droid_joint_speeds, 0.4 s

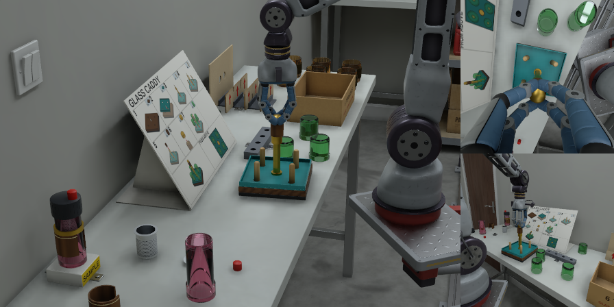R joints 29 -9 127 1 62 168, 601 -155 1003, 1 1 -100, -95 30 -1, 0, tips 19 -4 146, 18 7 145, -18 6 147, -18 -5 147. Torso joints 291. Base. Camera 1241 1463 1672, -28 -87 -40, -95 31 -2

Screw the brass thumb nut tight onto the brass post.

[-0.01, 0.00, 0.00, -0.02, 0.01, -0.53, 0.89, 0.002, -0.047, 0.013, 0.000, 0.050, 0.018, 0.000, 0.059, 0.020, 0.000, -0.062, 0.020, 0.000, 0.000, 0.000, 0.000]
